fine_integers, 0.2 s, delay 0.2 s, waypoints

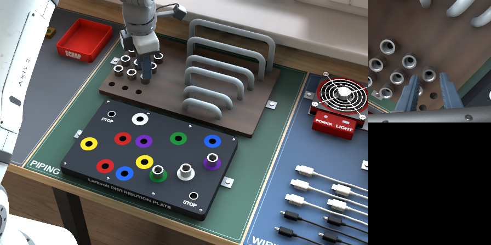R 661 -46 42, 0 0 -100, -81 -59 0, 30. Camera -251 -409 939, 64 19 -74, 27 -96 -1
66109,-4566,4164,27952,-14272,-12,2964

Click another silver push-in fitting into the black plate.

66177,-4493,2884,27959,-14269,42,2896
